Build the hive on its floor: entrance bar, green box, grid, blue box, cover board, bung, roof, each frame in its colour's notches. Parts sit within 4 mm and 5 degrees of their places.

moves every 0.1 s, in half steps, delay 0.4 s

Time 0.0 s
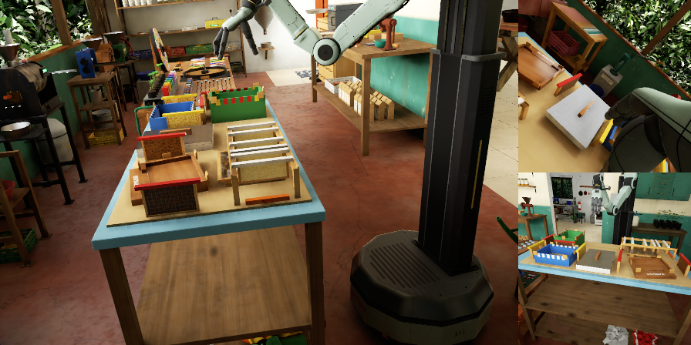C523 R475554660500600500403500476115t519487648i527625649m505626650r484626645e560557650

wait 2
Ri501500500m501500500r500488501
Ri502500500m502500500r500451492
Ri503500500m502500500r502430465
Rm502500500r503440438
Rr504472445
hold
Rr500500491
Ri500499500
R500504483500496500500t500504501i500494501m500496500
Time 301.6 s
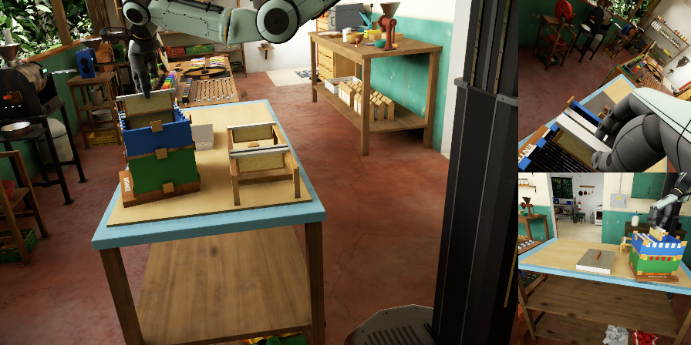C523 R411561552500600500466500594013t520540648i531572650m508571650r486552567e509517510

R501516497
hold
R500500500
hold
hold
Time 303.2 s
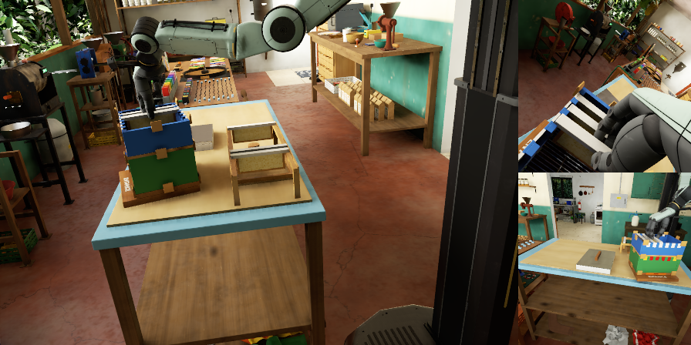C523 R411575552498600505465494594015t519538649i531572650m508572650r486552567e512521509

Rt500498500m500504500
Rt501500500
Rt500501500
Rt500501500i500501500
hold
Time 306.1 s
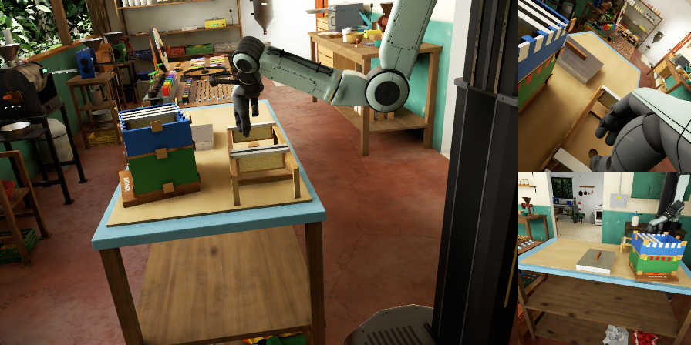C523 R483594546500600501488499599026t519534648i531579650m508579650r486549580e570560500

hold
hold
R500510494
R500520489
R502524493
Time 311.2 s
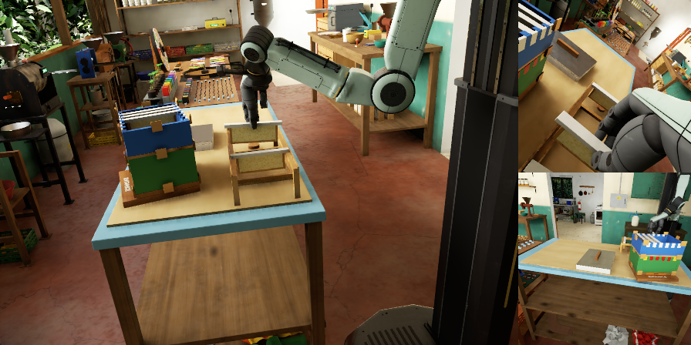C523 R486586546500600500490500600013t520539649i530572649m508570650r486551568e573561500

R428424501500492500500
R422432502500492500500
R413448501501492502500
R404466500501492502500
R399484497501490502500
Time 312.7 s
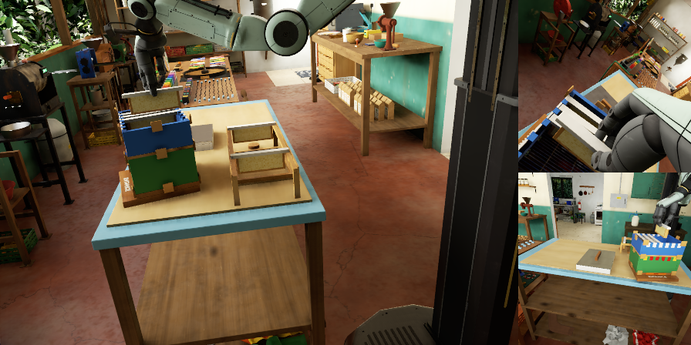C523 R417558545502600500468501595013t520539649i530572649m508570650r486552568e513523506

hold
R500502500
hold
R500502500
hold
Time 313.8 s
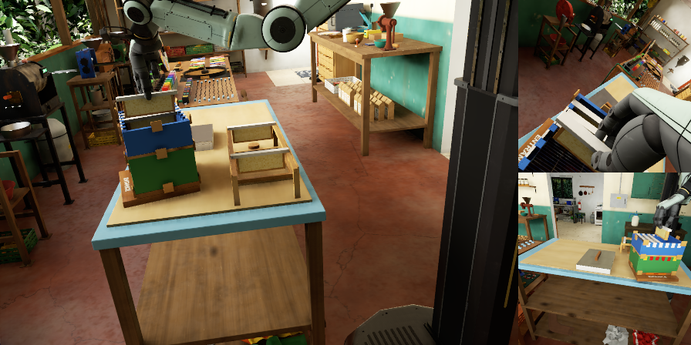C523 R414559544500600500467500594013t520539649i530572649m508570650r486552568e512521506

R500540500502496499500
R500552500504498500500
R501546497505500502500
R501532497505500502500
R501514497
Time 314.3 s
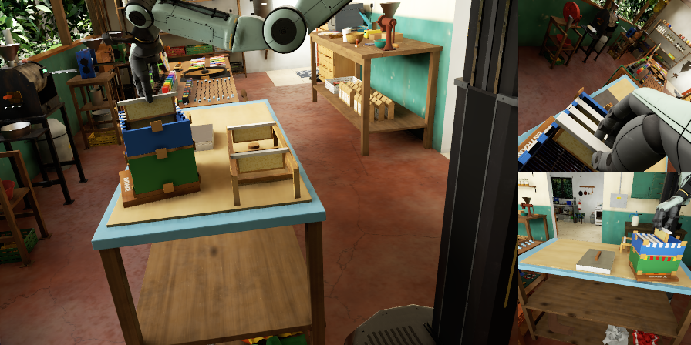C523 R414562545502600501461500592013t520539649i531572650m508570650r486552568e512522507

R502504499501500502500
hold
hold
hold
hold
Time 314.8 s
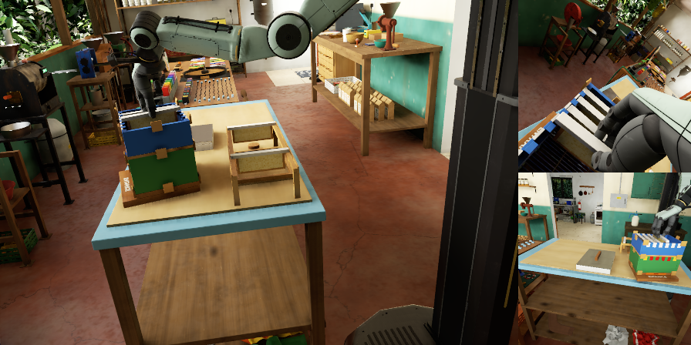C523 R414573544502600505461496592013t520539649i531572650m508570650r486552568e515525505

R499498498
R500496500
hold
hold
hold
R500502500499500503500
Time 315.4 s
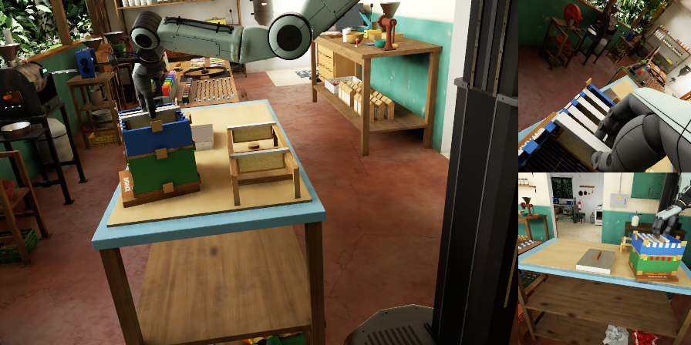C523 R414573544501600504461496592013t520539649i531572650m508570650r486552568e515526505

R502506499500500504500
R503510501
R503514501t499512497i499496499m499492497
R500510500498502501500t500504499i500499500m500497499
Rt500499500i500501500m500501500
hold
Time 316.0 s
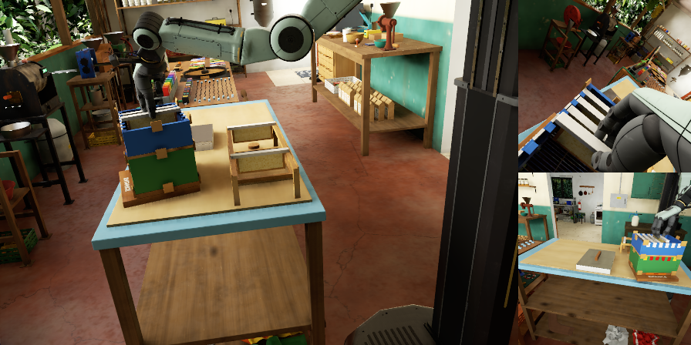C523 R415573545499600504461496592013t520539649i531572650m508570650r486552568e516527505

Ri500501500m500501500
Rt500500499i500501500m500501500
Rt500498500i500503500m500503500
Rt500497500
Rt500498500
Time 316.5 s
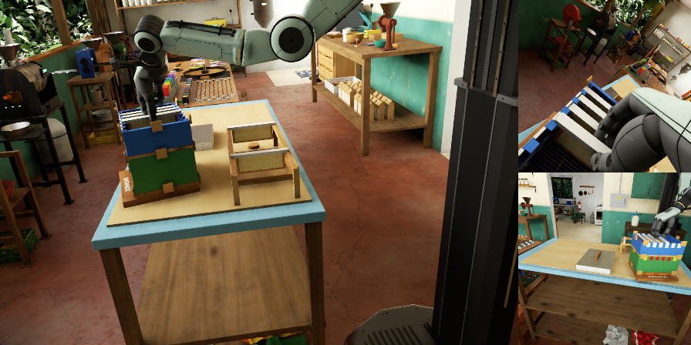C523 R414575545499600503462496592016t520537649i531573650m508572650r486552568e516527505

Rm500502500
Rt500501500
Rm500502500
hold
Ri500501500
hold
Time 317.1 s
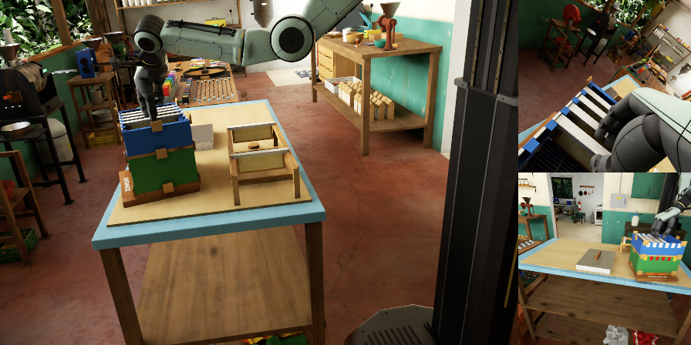C523 R415575544499600503462496592020t520535649i531576650m508574649r486552568e516527505

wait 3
R501502502
hold
Rm500502501
Ri501502500
hold
R501488502t500497500i500505500m501507501r500499503
R501462502i500506501m501508502r500497507
R516454520500502500500i499503501m500505501r500497508
R548466548500506500500i499500500m499500500r500498507
R571482570499508498500r500500505
R577490576497510499500m500498499
R579498575497510499500r500500502
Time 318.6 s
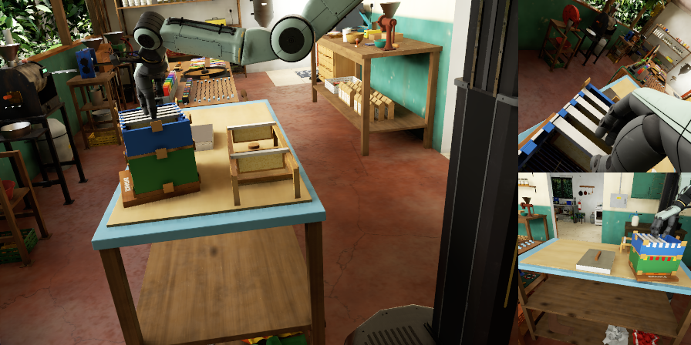C523 R415573545499600504462496592025t519534649i531579650m508579650r486551569e516527506

R580502572499510498500
R579514569499510498500
R575532564499510498500
R574548560499510498500
R571554559499510498500
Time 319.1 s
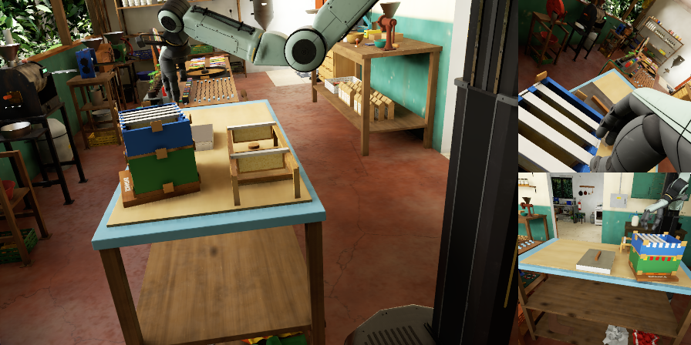C523 R432566562499600502469497595028t519533649i530580650m508580650r486549579e526536513

R572556556500510500500
R572554556500510500500
R574556556499508498500
R573556554499508498500
R573554552500510500500
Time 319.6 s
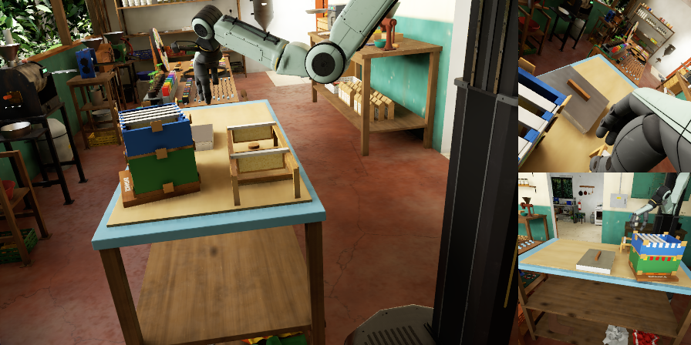C523 R453575579500600501477499597028t519533649i530580650m508580650r487548579e540545518

R571552548500510500500
R562544539500508500500
R545532528
R525518516502502499500
R511508507
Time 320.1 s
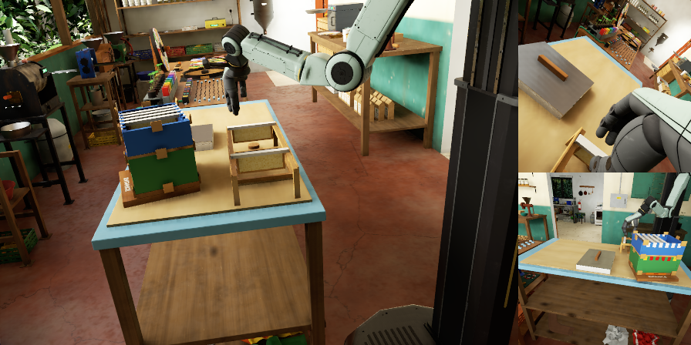C523 R473591595500600500486500599028t519533649i530580650m508580650r487548579e553552521

hold
hold
hold
hold
hold
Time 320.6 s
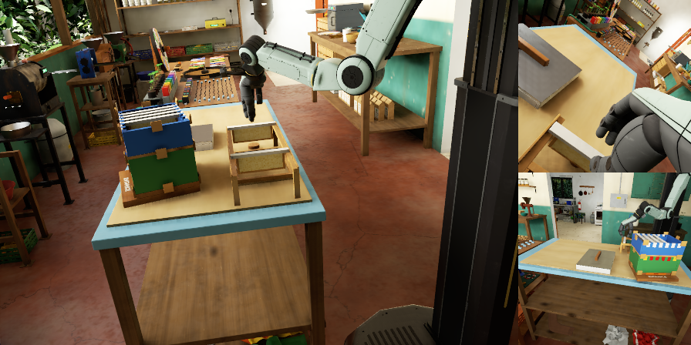C523 R484598601500600500490500599028t519533649i530580650m508580650r487548579e560554521

R499498498
hold
R499500498
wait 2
R500516500498502501500
R501534502
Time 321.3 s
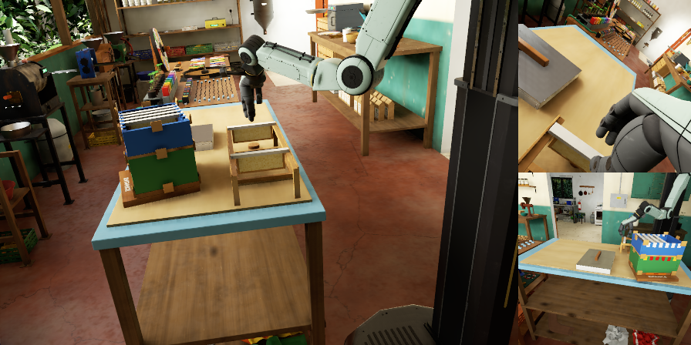C523 R484598601500600500490500599028t519533649i530580650m508580650r487548579e559554521

R501538502
R500532500
R500518500
hold
hold
Rt500501500i500499500m500498500
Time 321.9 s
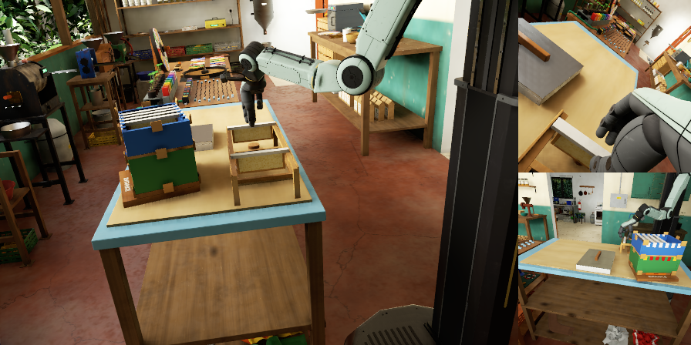C523 R484604601500600499491501600028t519533649i530580650m508580650r487548579e560554521

Rt500505500i500496500m500495500
Rm500495500
Rt500504500i500496500m500495500
Rt500504500i500496500m500495500
Rt500504500i500496500m500495500
Rt500499500i500496500m500500499
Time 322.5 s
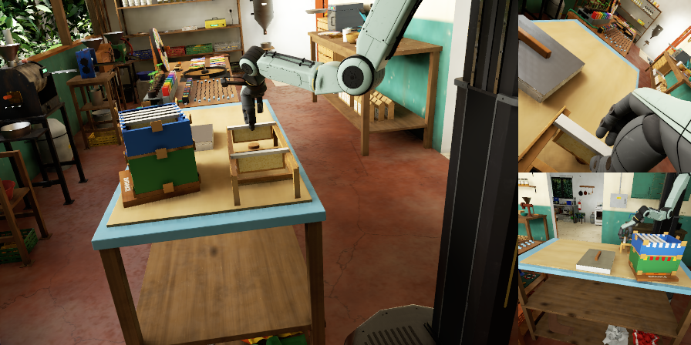C523 R484606601500600500491500600025t520534649i530579650m508578650r487548579e560554521

Ri500495500m500501499
Rt500504499i500499500m500497499
Rt501511498i500499499m500495499r500500498
Rt501515496i499498498m500493498r500500496
Ri499496498
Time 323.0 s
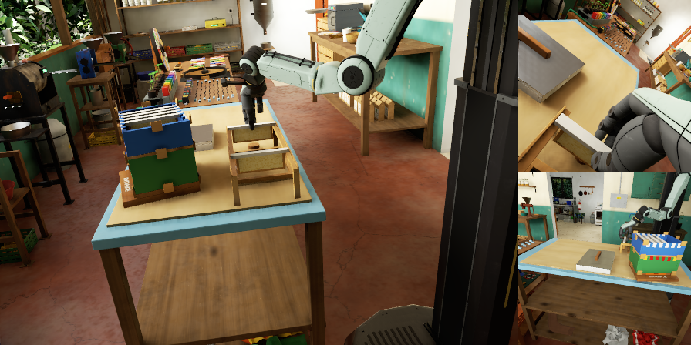C523 R484606601500600500491500600016t520538649i530573650m508572650r487548579e560554521

Rr500500496
Rt500511497i500494499m499493498r500500497
Rr500500497
Rm499493497r500501497
hold
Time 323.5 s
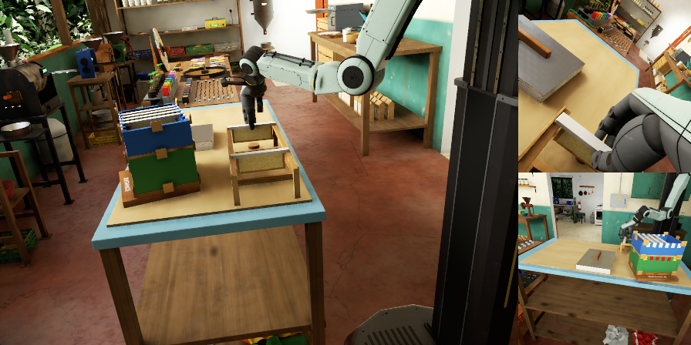C523 R484606601500600500491500600013t520540649i530573650m509572650r487548576e560554521

R501498497t501514496i499494498m500492497r500501497
R502488499t501516495i498493497m500491496r500501497
R500474500t501517495
R500466500m499491496r500501498
R500464500r500502499
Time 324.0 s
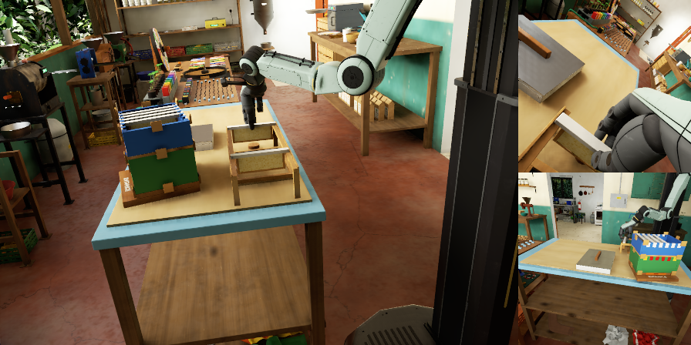C523 R484606601500600500491500600013t520539649i531572650m508571650r487549571e560554521

R500466500
R500466500
R500462500
R495456498
R477446485500498500500
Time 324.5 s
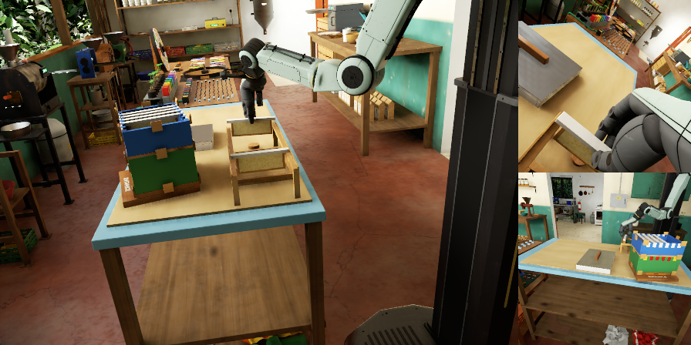C523 R484600601500600500491500600013t520540649i530572649m509571650r486550568e560554521

R457438471500496500500
R438432459500494500500
R431434451499494498500
R428432446499494498500
R430434445500492500500
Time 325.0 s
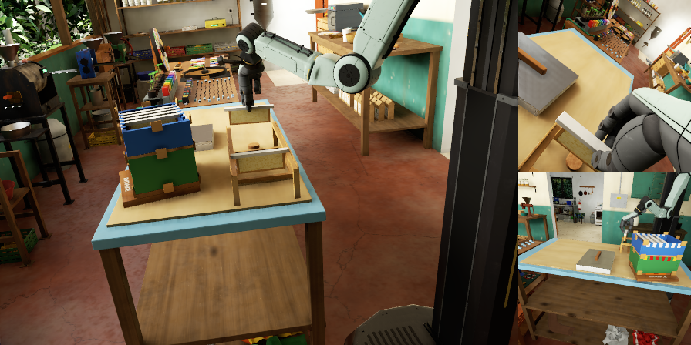C523 R482588600500600500490500600013t520540649i530572649m508571650r486552568e557553522

R431434442498492501500
R435434441498494501500
R436438437500494500500
R434446431500492500500
R433464425500492500500
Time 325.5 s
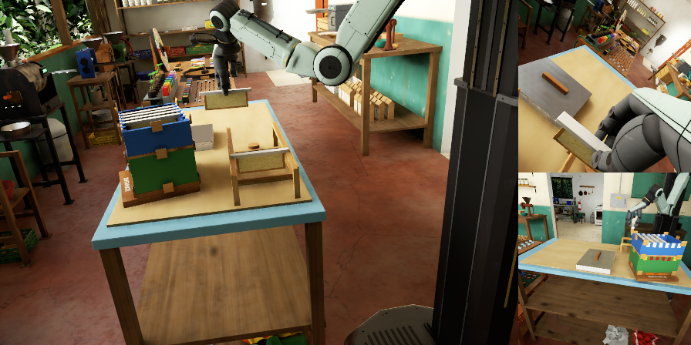C523 R463569587500600500484500599013t520540649i530572649m508571650r486552568e543546521

R433480418500492500500
R434494414498492501500
R435498411498492501500
R438502408500492500500
R442504407500492500500
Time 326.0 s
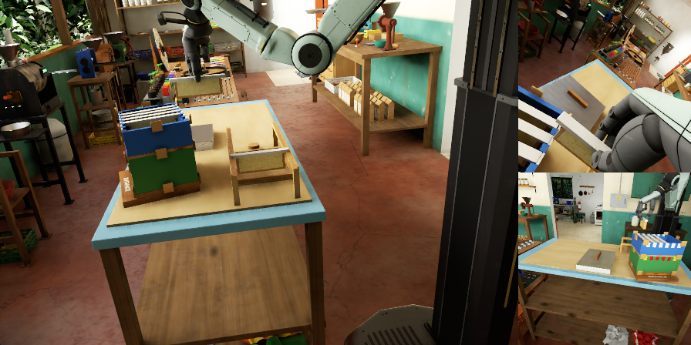C523 R445554569500600500478500597013t520540649i530572649m508571650r486552568e529537516

R449512410498494501500
R458520415499494503500
R469520435499494503500
R480518458
R490512480
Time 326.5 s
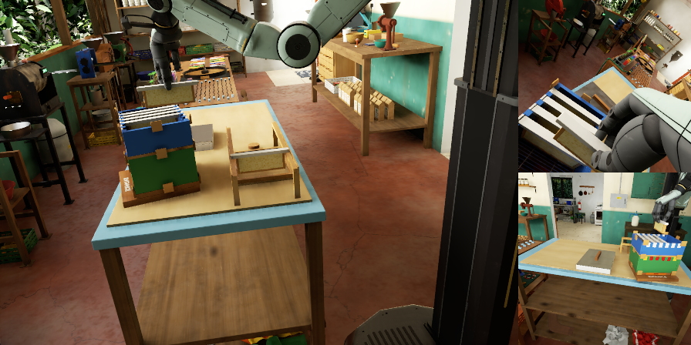C523 R428554544501600500471500596013t520540649i530572649m508571650r486552568e519530505

hold
hold
Rt500516495m499490496
R500498500500498500500
R500502500501494497500
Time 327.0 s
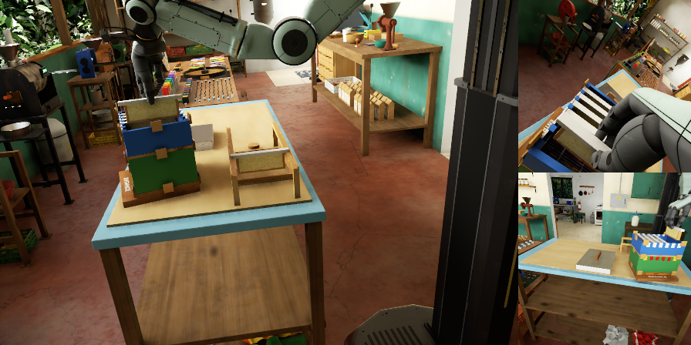C523 R420559528500600500467500594013t520540649i530572649m508571650r486552568e516528498

R498512501501490497500
R498536501499492496500i500494498
R501554502497496497500
R499556503492498496500
R499544503490500495500
